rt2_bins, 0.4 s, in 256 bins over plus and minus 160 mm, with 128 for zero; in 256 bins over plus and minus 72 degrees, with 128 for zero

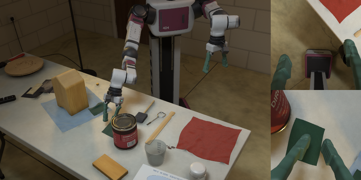R 634 -456 49, 38 -33 -86, -64 -77 0, 23. L 602 61 236, 9 0 -100, 30 -96 3, 100. Camera 1702 -457 908, -83 10 -55, 16 98 -6

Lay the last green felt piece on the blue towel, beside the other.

0 127 128 109 128 128 129 198 128 128 128 128 128 128 0
